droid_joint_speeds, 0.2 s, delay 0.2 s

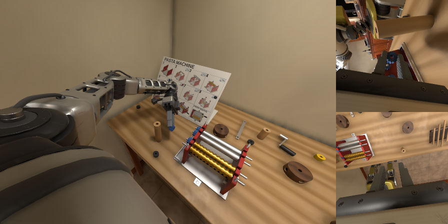R joints 143 46 -104 97 -51 109 -126, 360 -215 1266, 0 0 -100, 0 -100 0, 31. L joints 71 48 -93 63 -39 110 127, 368 256 939, -70 -59 -39, 48 0 -87, 24. Torso joints 441. Base. Head 40 42. Camera 104 54 1321, 57 48 -67, 64 -77 0

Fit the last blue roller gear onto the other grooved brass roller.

[0.00, -0.01, 0.00, 0.00, 0.00, 0.00, 0.01, 0.72, -0.09, -0.05, 0.00, 0.31, 0.10, -0.35, 0.22, 0.87, 0.000, 0.000, 0.000, 0.00, 0.00, 0.00]
